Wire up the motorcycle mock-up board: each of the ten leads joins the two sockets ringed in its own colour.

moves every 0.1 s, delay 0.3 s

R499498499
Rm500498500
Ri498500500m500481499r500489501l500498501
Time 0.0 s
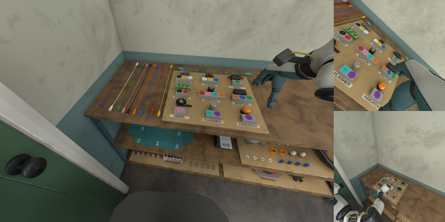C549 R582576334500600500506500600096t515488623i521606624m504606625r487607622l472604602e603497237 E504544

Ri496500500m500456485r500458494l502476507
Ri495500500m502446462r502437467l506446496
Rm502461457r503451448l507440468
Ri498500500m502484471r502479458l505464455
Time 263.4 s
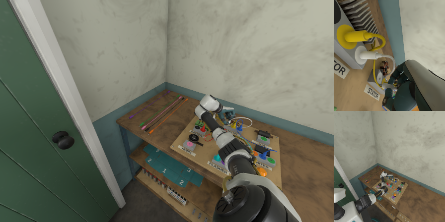C536 R600629393551573455570495571001t517534606i519556609m507545562r490543556l478541551e567600317 E459534

R512495506
R507496503
hold
R500498498
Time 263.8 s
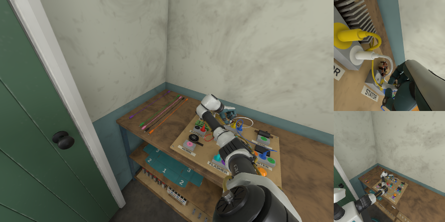C536 R603628395551573454570496571001t517534606i519556609m507545562r490543556l478541551e565598319 E459534

hold
hold
R502499496
R504501495
R503502496
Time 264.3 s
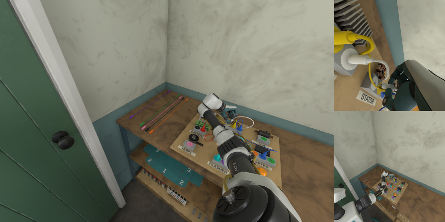C536 R605628396551573455570496571001t517534606i519556609m507545562r490543556l478541551e564598320 E459534

R501503498
hold
R498501499t502508497
R497501499t502509496i502491495m500500501
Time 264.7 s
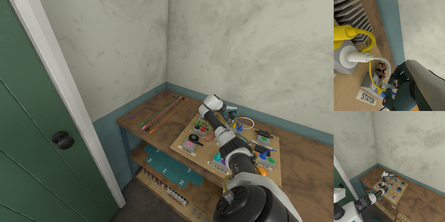C536 R606629396551573455570496571001t517534606i519556609m507545562r490543556l478541551e566598319 E459534

R496501499t502511495i502489494
R496501499t502512494i502488493
R495501499t503513493i503487492
R495502499t503515492i503485491
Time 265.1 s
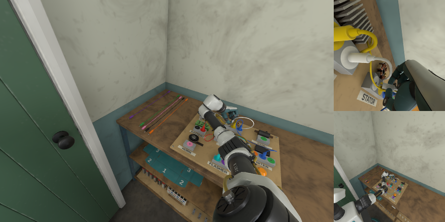C536 R606630396551573455570495571001t517535606i519556608m507545563r490543556l478541551e565599320 E459534

R495502499
R495502500
R494502501
R495501502t503513494i503487493
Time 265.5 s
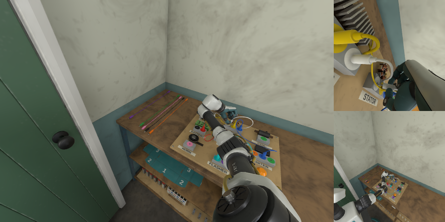C536 R604630396551573455570495571001t516535606i518556608m507545563r490543556l478541551e564599320 E459534

R495501502t503514493i503486492
Rt503515492i503485491
hold
R498501499i503485490
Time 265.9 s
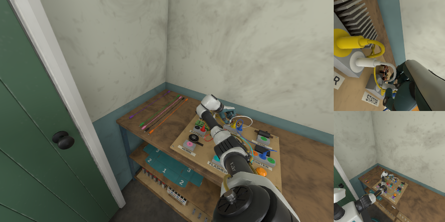C536 R603630398551573455570495571001t517535606i518556609m507545563r490543556l478541551e560599321 E459534

hold
hold
R498501498
R498502498t504522486i504479484l501500501
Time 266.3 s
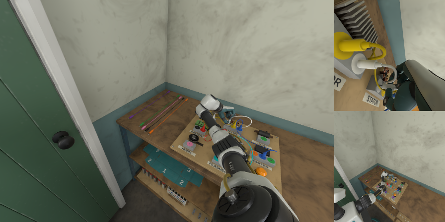C536 R602631398551573455570495571001t516535606i519557609m507545563r490543556l478541551e560599322 E459534

R498505498t505527480i506474477
R498508498t505528480i506473477
R498509498
R498511497
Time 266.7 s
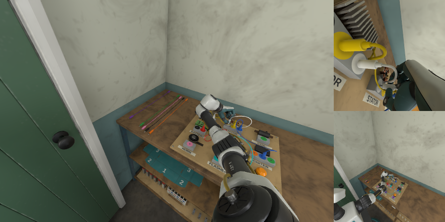C536 R602631398551573455570495571001t516535606i519557609m507545563r490543556l478541551e560599322 E459534

R498513497
R499514496
R500512497
R500514499
